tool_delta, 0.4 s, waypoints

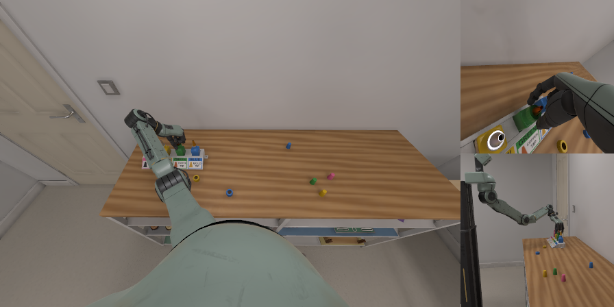R -296 635 600, 0 100 0, 86 0 51, 6, tips -2 37 149, 41 72 150, 8 54 84, -14 49 75. Base. Head 5 50. Camera 758, 0 77 64, 100 0 0

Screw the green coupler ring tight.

R500500500500500500494t511507500i492492498m500500499r500501498 B500500500 E501500
